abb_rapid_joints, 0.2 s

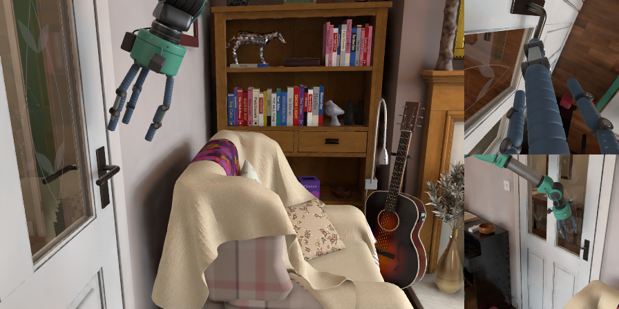R joints 37 7 28 86 24 40 -24, 728 -411 1185, 43 0 -90, -43 -88 -21, 78. Torso joints 163. Camera 415 374 1323, 11 -96 -24, -99 -11 -2
MoveAbsJ [36.6,7.5,28.1,85.6,24.5,40.0,-24.4], vmax, fine, tool0;
g_MoveTo 77.6;
Set_torso [162.8];

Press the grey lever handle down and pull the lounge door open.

MoveAbsJ [35.9,8.2,29.5,85.5,27.4,36.3,-25.2], vmax, fine, tool0;
